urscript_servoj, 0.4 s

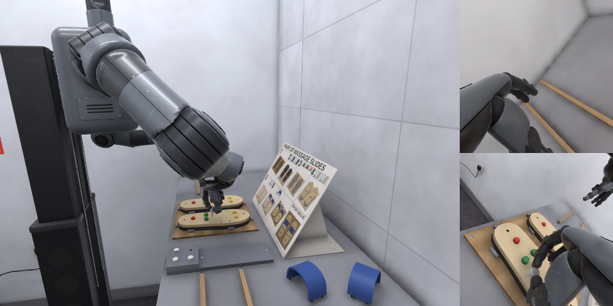R joints 33 52 -77 121 64 -41 -34, 327 -18 87, 0 3 -100, -18 98 3, 3, tips 17 32 107, 25 57 109, 6 45 63, -13 42 57. L joints -28 30 -10 128 -13 -86 79, 359 401 159, -1 0 -100, -47 -88 0, 96, tips 16 13 122, 29 -106 123, 6 -107 125, -13 -40 67. Torso joints 816. Base. Camera 174 -812 479, 26 94 -23, 96 -27 -3
servoj([0.5708, 0.9146, -1.3490, 2.1046, 1.1172, -0.7165, -0.5953]) # right
rq_move(247) # right
set_thumb([0.017, 0.032, 0.107]) # right
set_index([0.025, 0.057, 0.109]) # right
set_middle([0.006, 0.045, 0.063]) # right
set_ring([-0.013, 0.042, 0.057]) # right
servoj([-0.4849, 0.5206, -0.1667, 2.2271, -0.2269, -1.5054, 1.3715]) # left
rq_move(0) # left
set_thumb([0.016, 0.013, 0.122]) # left
set_index([0.029, -0.106, 0.123]) # left
set_middle([0.006, -0.107, 0.125]) # left
set_ring([-0.013, -0.040, 0.067]) # left
set_torso([0.816])
set_base([0.000, 0.000, 0.0000])

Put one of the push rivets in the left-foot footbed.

servoj([0.6364, 0.6532, -1.3058, 1.8731, 1.0295, -0.7500, -0.4086]) # right
rq_move(255) # right
set_thumb([0.018, 0.041, 0.104]) # right
set_index([0.024, 0.047, 0.103]) # right
servoj([-0.4862, 0.5206, -0.1663, 2.2280, -0.2266, -1.5048, 1.3714]) # left
set_index([0.030, -0.107, 0.123]) # left
set_middle([0.006, -0.107, 0.124]) # left
set_base([0.000, 0.000, -0.0005])
